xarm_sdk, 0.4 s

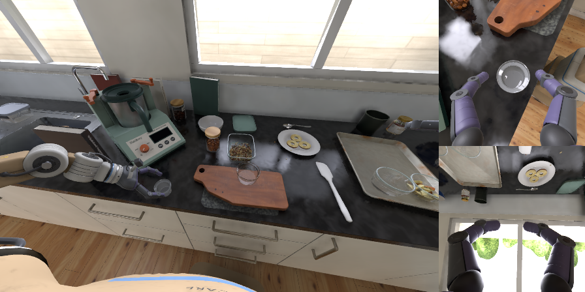R 508 -401 345, 82 0 -58, -1 100 0, 36, tips 0 -27 130, 0 26 130. L 344 325 61, 39 -54 -74, -81 -58 1, 86, tips 0 51 146, 0 -51 147. Base. Head 14 43. Camera 96 21 561, 71 18 -68, 25 -97 0
right.set_servo_cartesian([507.6, -401.1, 344.9, -179.8, 54.8, -179.6])
right.set_gripper_position(244)
right.move_thumb(0.0, -26.7, 130.2)
right.move_index(0.0, 26.0, 130.4)
left.set_servo_cartesian([343.9, 325.1, 61.4, 179.5, -41.9, -53.9])
left.set_gripper_position(576)
left.move_thumb(0.0, 51.3, 146.5)
left.move_index(0.0, -50.8, 146.7)
base.move(0.0, 0.0, 0.0)
head.move(14.3, 43.1)

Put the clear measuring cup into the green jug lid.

right.set_servo_cartesian([507.5, -401.3, 344.8, -179.8, 54.9, -179.5])
right.set_gripper_position(243)
right.move_thumb(0.0, -27.1, 130.0)
right.move_index(0.0, 26.2, 131.1)
left.set_servo_cartesian([343.3, 324.0, 45.8, 179.6, -41.7, -53.9])
left.set_gripper_position(579)
left.move_index(0.0, -51.0, 146.7)
base.move(0.0, -0.2, 0.0)
head.move(14.2, 43.0)
